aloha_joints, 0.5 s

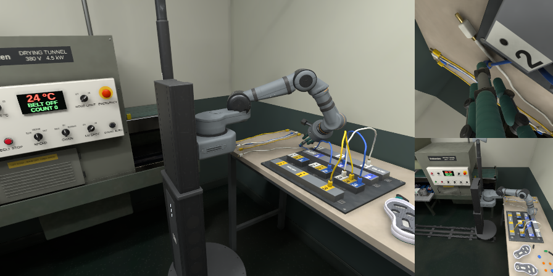R joints -3 37 64 86 37 75 -78, 648 -10 900, 28 73 -62, -22 -58 -78, 29. Torso joints 793. Base. Camera -355 -874 1385, 39 86 -34, 90 -43 -5
[-0.059, 0.654, 1.110, 1.498, 0.647, 1.312, -1.356, 0.23, 0.793, 0.000, 0.000, 0.000]

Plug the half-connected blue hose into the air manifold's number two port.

[-0.084, 0.645, 1.186, 1.467, 0.715, 1.287, -1.388, 0.23, 0.793, 0.000, 0.000, 0.000]
